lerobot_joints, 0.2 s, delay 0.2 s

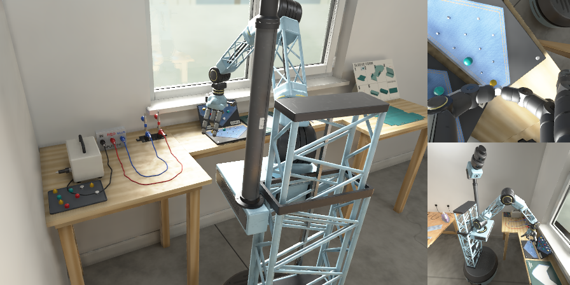R joints 17 35 28 107 -22 40 -120, 706 53 70, 4 3 -100, -79 61 -2, 8, tips 0 -18 158, 30 106 172, 0 13 160, -30 95 176. Torso joints 479. Base. Camera -785 579 773, 84 -29 -46, -31 -95 3
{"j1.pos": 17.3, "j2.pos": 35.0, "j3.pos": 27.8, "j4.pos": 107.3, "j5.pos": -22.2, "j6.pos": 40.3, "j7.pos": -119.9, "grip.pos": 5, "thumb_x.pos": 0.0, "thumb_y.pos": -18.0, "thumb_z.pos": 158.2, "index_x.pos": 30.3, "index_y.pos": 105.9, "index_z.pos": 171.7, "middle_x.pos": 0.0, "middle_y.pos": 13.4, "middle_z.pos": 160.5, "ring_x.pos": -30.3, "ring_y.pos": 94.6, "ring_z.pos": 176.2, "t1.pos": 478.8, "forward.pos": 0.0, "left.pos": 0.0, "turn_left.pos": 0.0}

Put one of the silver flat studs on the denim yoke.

{"j1.pos": 18.2, "j2.pos": 39.6, "j3.pos": 26.9, "j4.pos": 101.2, "j5.pos": -21.9, "j6.pos": 45.3, "j7.pos": -121.5, "grip.pos": 0, "thumb_x.pos": 0.0, "thumb_y.pos": -12.5, "thumb_z.pos": 155.4, "index_x.pos": 30.3, "index_y.pos": 108.2, "index_z.pos": 170.1, "middle_x.pos": 0.0, "middle_y.pos": 4.3, "middle_z.pos": 156.0, "ring_x.pos": -30.3, "ring_y.pos": 95.0, "ring_z.pos": 175.9, "t1.pos": 478.9, "forward.pos": 0.0, "left.pos": 0.0, "turn_left.pos": 0.0}
